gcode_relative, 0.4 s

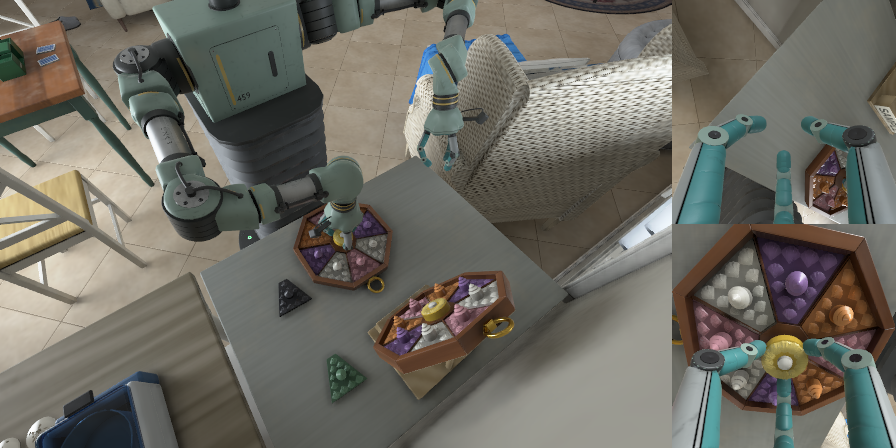R 457 18 53, -1 -1 -100, -93 36 0, 48, tips 0 -31 146, 29 16 146, -27 16 146. L 455 348 134, 36 -10 -93, 90 -24 38, 46, tips 0 31 146, 27 -16 147, -27 -16 147. Base. Camera 792 -199 763, -45 26 -85, 55 83 -3

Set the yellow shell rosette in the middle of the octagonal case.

T1 G91 G1 X0.2 Y0.5 Z-8.9 A-0.8 B0.2 C0.0 S33.0
T2 G91 G1 X0.0 Y0.0 Z0.0 A0.0 B0.0 C0.0 S46.4
